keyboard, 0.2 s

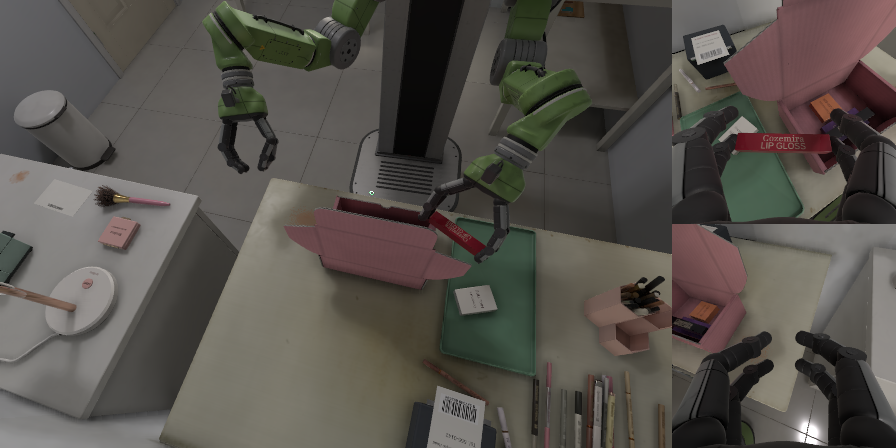R -216 537 419, 6 66 -75, -100 0 -9, 26, tips 18 -21 147, 18 21 146, -18 21 146, -18 -21 146. L 171 555 257, -51 67 -54, -70 4 72, 103, tips 18 60 147, 18 -59 147, -18 -61 146, -18 61 146. Base. Camera 691, -7 89 45, 100 8 0

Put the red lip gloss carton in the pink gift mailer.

L> a33 s1 q8 j1
